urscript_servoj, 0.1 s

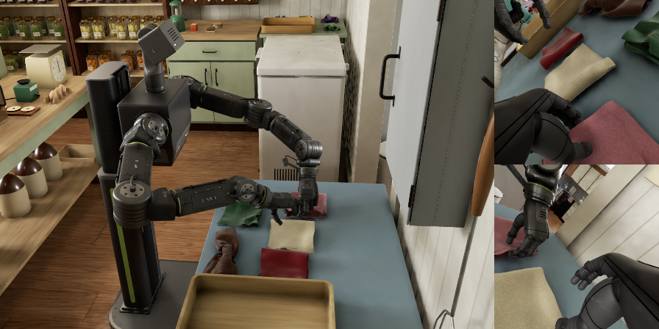R joints 41 81 -51 119 64 -31 19, 510 -290 867, 28 13 -95, 85 42 31, 46, tips 12 10 104, 20 69 106, 5 69 105, -8 34 55, -18 33 49. L joints 76 -1 -87 54 96 -60 -40, 551 -118 782, 0 12 -99, -2 99 12, 19, tips 13 -23 105, 20 -55 105, 5 -56 105, -8 -34 55, -18 -33 50. Torso joints 617. Base. Camera 561 -1469 1675, -13 87 -47, 99 13 -3
servoj([0.7206, 1.4175, -0.8908, 2.0768, 1.1091, -0.5462, 0.3373]) # right
rq_move(108) # right
set_thumb([0.012, 0.010, 0.104]) # right
set_index([0.020, 0.069, 0.106]) # right
set_middle([0.005, 0.069, 0.105]) # right
set_ring([-0.008, 0.034, 0.055]) # right
set_little([-0.018, 0.033, 0.049]) # right
servoj([1.3342, -0.0118, -1.5229, 0.9345, 1.6795, -1.0497, -0.7035]) # left
rq_move(194) # left
set_thumb([0.013, -0.023, 0.105]) # left
set_index([0.020, -0.055, 0.105]) # left
set_middle([0.005, -0.056, 0.105]) # left
set_ring([-0.008, -0.034, 0.055]) # left
set_little([-0.018, -0.033, 0.050]) # left
set_torso([0.617])
set_base([0.000, 0.000, 0.0000])

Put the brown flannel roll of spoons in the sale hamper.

rq_move(109) # right
set_thumb([0.013, 0.009, 0.104]) # right
set_middle([0.005, 0.070, 0.106]) # right
servoj([1.3085, 0.0261, -1.4995, 0.9890, 1.6791, -0.9940, -0.6831]) # left
rq_move(173) # left
set_thumb([0.013, -0.020, 0.105]) # left
set_index([0.020, -0.058, 0.106]) # left
set_middle([0.005, -0.058, 0.105]) # left
set_little([-0.017, -0.032, 0.050]) # left
